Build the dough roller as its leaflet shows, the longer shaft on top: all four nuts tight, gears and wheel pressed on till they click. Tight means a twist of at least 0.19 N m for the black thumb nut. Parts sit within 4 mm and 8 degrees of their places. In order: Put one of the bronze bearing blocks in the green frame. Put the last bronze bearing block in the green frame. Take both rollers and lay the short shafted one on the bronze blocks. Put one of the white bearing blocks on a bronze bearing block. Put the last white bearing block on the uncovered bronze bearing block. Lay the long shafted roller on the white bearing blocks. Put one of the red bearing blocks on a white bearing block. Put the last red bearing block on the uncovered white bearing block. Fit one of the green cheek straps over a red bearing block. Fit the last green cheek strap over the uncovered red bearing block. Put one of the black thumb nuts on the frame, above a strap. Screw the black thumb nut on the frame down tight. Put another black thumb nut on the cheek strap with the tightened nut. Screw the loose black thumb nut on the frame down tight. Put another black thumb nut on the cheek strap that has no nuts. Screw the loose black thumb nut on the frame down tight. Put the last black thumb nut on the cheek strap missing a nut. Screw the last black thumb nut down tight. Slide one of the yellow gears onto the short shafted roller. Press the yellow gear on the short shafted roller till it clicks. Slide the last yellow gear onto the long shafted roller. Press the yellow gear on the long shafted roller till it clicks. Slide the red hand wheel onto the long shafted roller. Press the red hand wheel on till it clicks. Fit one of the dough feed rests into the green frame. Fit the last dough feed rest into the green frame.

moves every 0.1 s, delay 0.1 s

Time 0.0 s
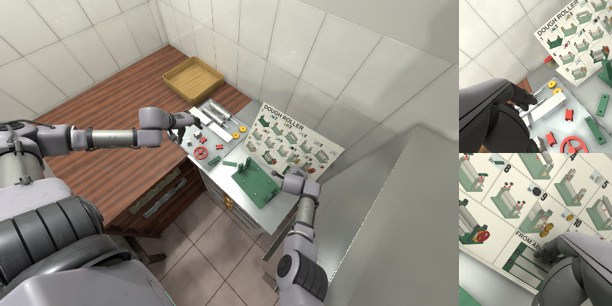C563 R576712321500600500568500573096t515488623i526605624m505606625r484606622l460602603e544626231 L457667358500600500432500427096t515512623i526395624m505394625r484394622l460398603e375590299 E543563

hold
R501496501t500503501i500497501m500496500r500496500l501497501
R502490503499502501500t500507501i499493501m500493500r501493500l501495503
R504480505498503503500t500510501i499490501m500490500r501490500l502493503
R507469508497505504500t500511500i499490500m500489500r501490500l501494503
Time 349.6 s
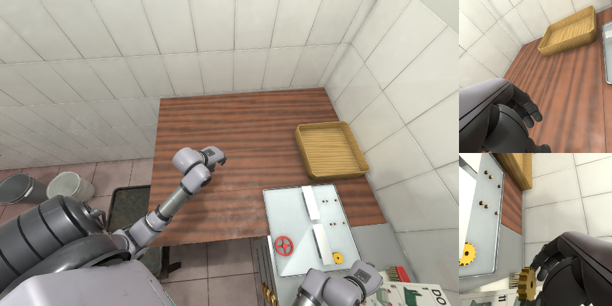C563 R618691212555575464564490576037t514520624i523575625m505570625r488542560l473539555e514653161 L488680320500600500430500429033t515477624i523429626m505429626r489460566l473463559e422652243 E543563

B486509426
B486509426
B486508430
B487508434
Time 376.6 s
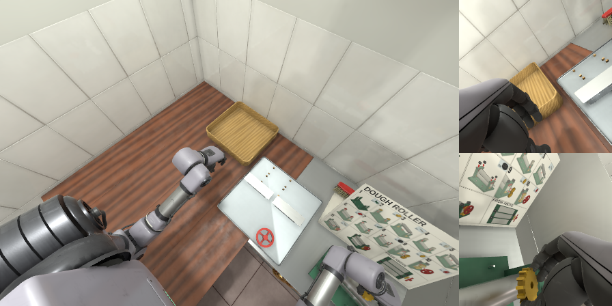C563 R623692217499591459599494485037t514520624i523575625m505569625r488543557l472540552e535653189 L489681331500600500432500427033t515477624i523429626m505429626r489460566l473463559e425653252 E543563

Rt501504499r500499502
Ri500496499l500499502
R502499497501499500500t501503499r500499502
R507498491503496501500
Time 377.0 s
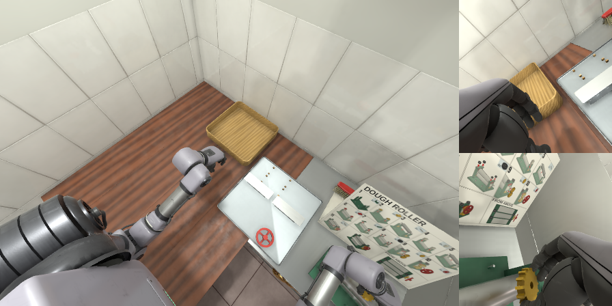C563 R623692217499591459599494485038t514520624i523575626m505570625r488541560l473539554e535653189 L489681331500600500432500427033t515477624i523429626m505429626r489460566l473463559e425653252 E543563

R512497484504492502500t501506499i500494499m500499500
R515495480506490502500t501509499i500493499m500498499r500501499l500500499
R516495479507490502500t501511498i499492499m500497499r500501497l500501498
R516495479506490502500
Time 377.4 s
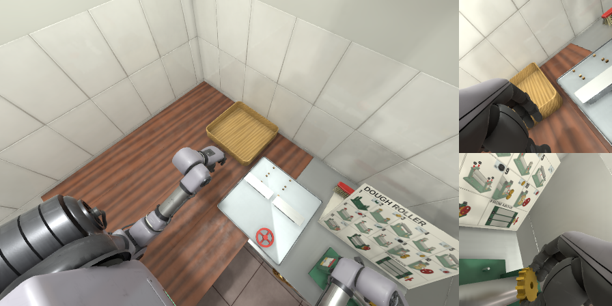C563 R627691211501594465600497495037t514520624i523575625m505569625r489541561l473538555e539653179 L489681331500600500432500427033t515477624i523429626m505429626r489460566l473463559e424653252 E543563

R516496479506489502500t501509499r500501497l500501498
R517498478507489503500i500493499m500498500r500501498l500501498
R517500477507489503500r500501498
R518500477507489502500i500494499
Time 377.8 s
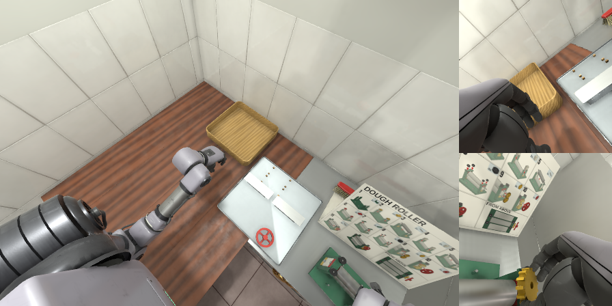C563 R634690203503597474599500511037t514520624i523574626m505569625r488542557l472540552e546649160 L488681331500600500432500427033t515477624i523429626m505429626r489460566l473463559e424653252 E543563

R520505474508487503500t502507499m500499500
R525516468511484504500t501506499i500495499r500500501
R526523466511484504500t501504499i500496499m500501500r500499502l500499501
R520521473509487503500t501503500r500499503l500499502
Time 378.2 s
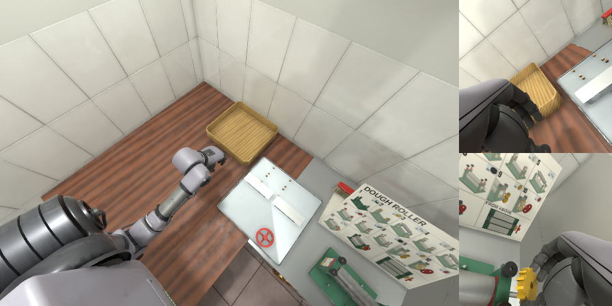C563 R644693191502599487595502531037t514520624i523575626m505569625r488543556l472540551e556636138 L489681331500600500432500427033t515477624i523429626m505429626r489460566l473463559e424653252 E543563

R515518482507491502500t501504500r500499503l500499503
R513518483505492501500t501508499i500493499m500499499
R512517484504493501500t501511498i499493499m500497499r500500499l500501500
R511515486504494501500r500501498l500501498
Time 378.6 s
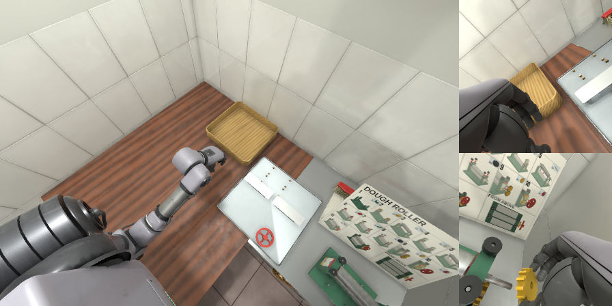C563 R651702182499600498588502547037t514519625i523575625m505569625r488542560l473539554e562629133 L489681331500600500432500427033t515477624i523429626m505429626r489460566l473463559e424653252 E543563

R509512490504495501500r500501497
R505506494t501509499l500500498
Rt501508499
Rt501505499i500495499m500499500
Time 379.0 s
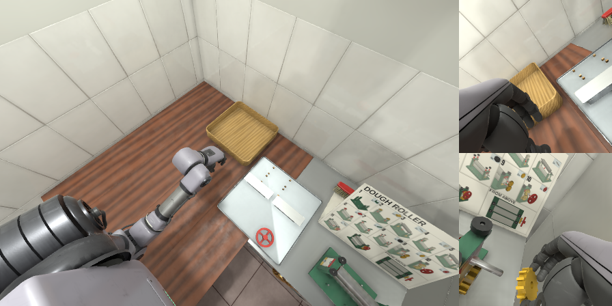C563 R655707178498600503585500553036t514520624i523575625m505569625r488543557l472540552e565628134 L489681331500600500432500427033t515477624i523429626m505429626r489460566l473463559e424653252 E543563

Rr500499501l500500501
Rt501505499r500499502l500499502
Rt501506499i500494499
R499501501t501508499
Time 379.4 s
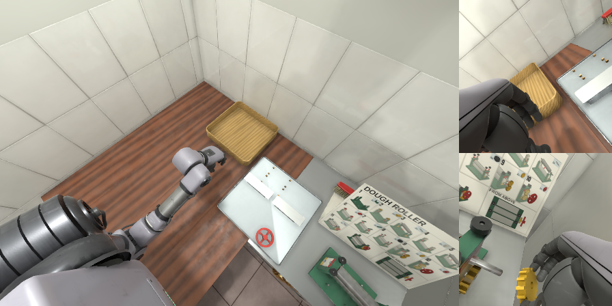C563 R655707178498600503585500553037t514520624i523575625m505569625r488542558l472539552e565628134 L489681331500600500432500427033t515477624i523429626m505429626r489460566l473463559e425653252 E543563

R499500502t502509499m500499500
Rr500501499l500501499
hold
hold
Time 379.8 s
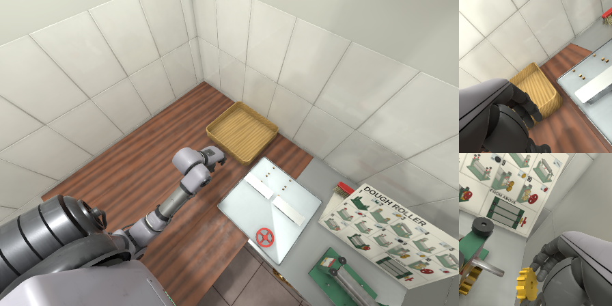C563 R654707178498600503585500553037t514520624i523575625m505569625r488542558l473539553e565629134 L489681331500600500432500427033t515477624i523429626m505429626r489460566l473463559e425653252 E543563

R497500503t501507499
R493499507t500506499
R490501509500501500500r500499501
R491504509l500499501
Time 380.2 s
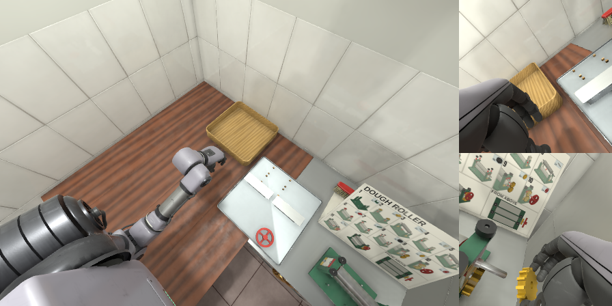C563 R653707180498600503585501553037t514520624i523575625m505569625r488543558l472540552e564629134 L489681331500600500432500427033t515477624i523429626m505429626r489460566l473463559e424653252 E543563

R493507508t501506499m500499500
R496508506r500500501
R497507503
Ri500495500m500498499
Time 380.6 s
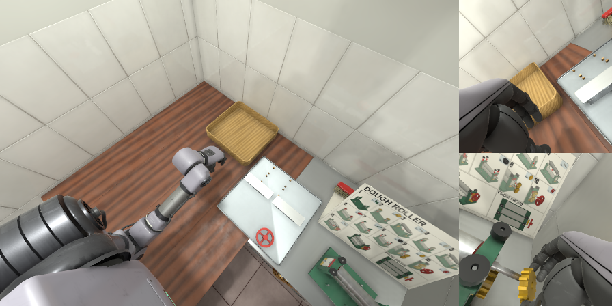C563 R650709183498600503585500552037t514520624i523575625m505569626r488542559l473539553e562632136 L489681331500600500432500427033t515477624i523429626m505429626r489460566l473463559e425653252 E543563

R503499497t501504500i500496500m500499499l500500501
R506494493r500499501
R507491491
R506491492
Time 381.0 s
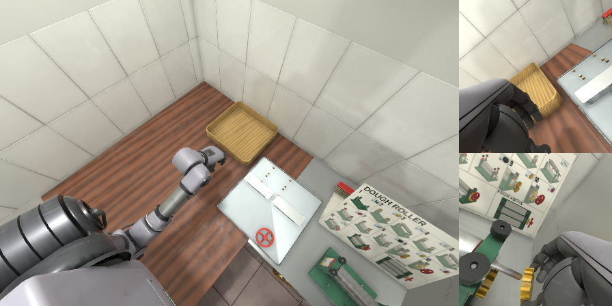C563 R651709182498600503585500552036t514520624i523575626m505567625r488542559l473539554e562631136 L489681331500600500432500427033t515477624i523429626m505429626r489460566l473463559e425653252 E543563

R503494496
Rt501504499m500501500r500500501l500500501
R500500500t501503499
Rt501502500i500497500r500500502l500499502
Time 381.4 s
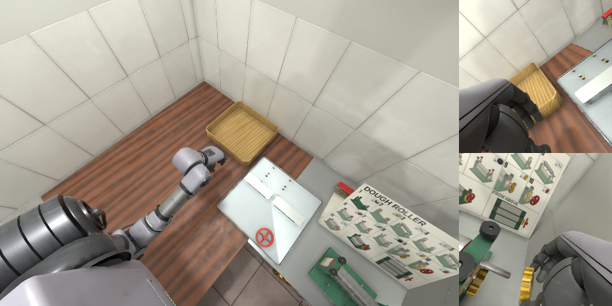C563 R652707180498600503585500552036t514520624i523575626m505567625r489541560l473539554e563629133 L488681331500600500432500427033t515477624i523429626m505429626r489460566l473463559e424653252 E543563

Rt502505499i500495499
R500500500503501502500
R499501501506501505500m500499500r500500499l500500499
R499501501510501508500
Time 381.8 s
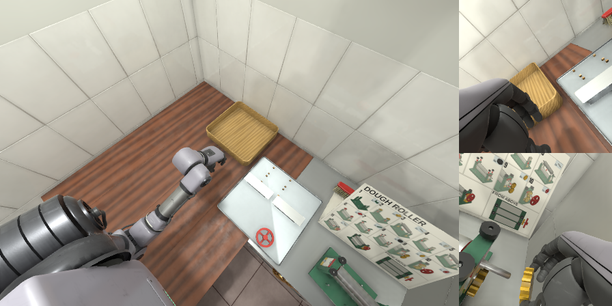C563 R652707180497600504586501551037t515520624i523574625m505568625r489541562l473538556e564629133 L488681331500600500432500427033t515477624i523429626m505429626r489460566l473463559e425653252 E543563

R499501502512501511500t500506500
R499501502513501512500t500507500i500494500m500499500r500501498l500501499
R499501502514500511500t500508499i500494499m500499500r500501498l500501498
R498502502513501510500r500501497
